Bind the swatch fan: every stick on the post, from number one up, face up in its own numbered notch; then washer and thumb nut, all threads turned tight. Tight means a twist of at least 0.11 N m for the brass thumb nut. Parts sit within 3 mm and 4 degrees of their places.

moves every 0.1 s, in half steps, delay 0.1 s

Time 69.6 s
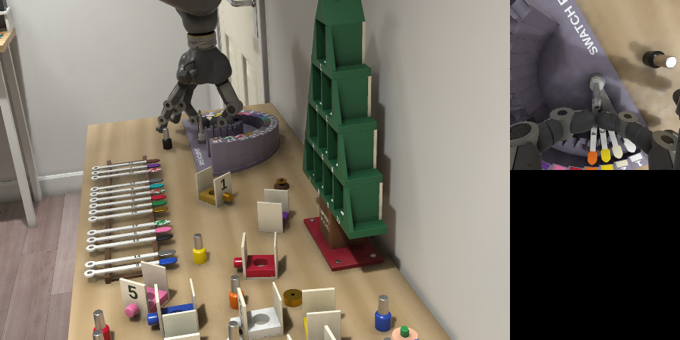C524 R468621579500600500408500539001t500487658i530606671m500511661r470605671e406515511

Rt500501500m500499500
R500500500500502500500t500499500m500501500
R501496499t500498500m500502500
R499478499
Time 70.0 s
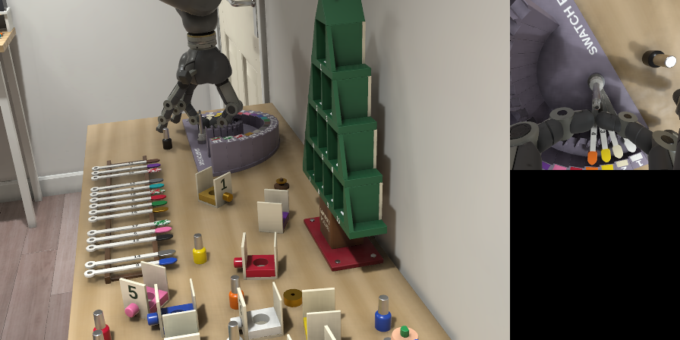C524 R468621579500600500408500540002t500486658i530606671m500512661r470605671e406515511

R499456499i500508494m500502500r500509495
R499430499t500499500i500513491r500513492
R499420496499502501500i500514490r500514490e483452497
R494436481499508501500i500510492r500511492e482444495
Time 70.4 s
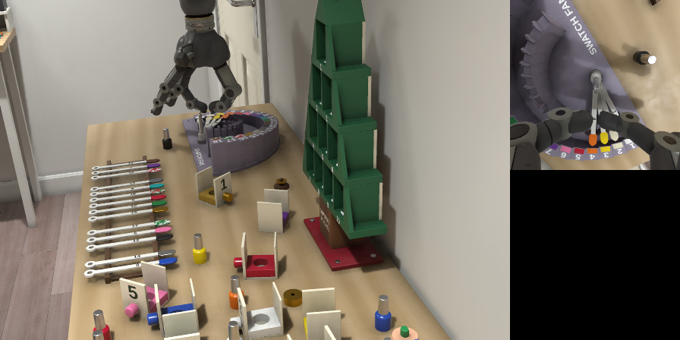C524 R468607578500600501409500541005t500485658i530617663m500513661r470616664e404505510

R481468463499514501500i500507495r500507494
R474486442500520500500r500505496
R467496427499524499500i500503498
R461498414499530499500
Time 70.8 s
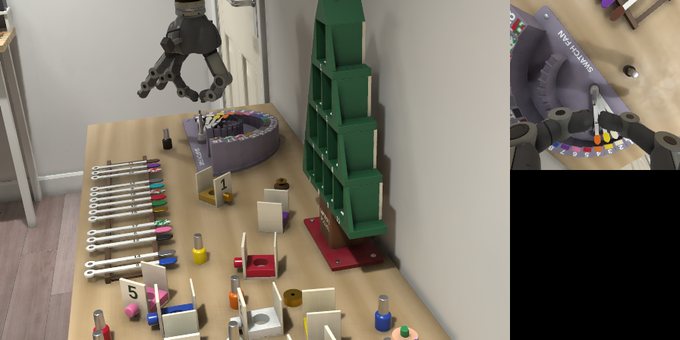C524 R463603569500600501414500551005t500485658i530624658m500513661r470624657e400492508

R455500402499534501500
R453500394499536501500e463424469
R450500391499536501500e463432469
R449500392499536501500e466438466
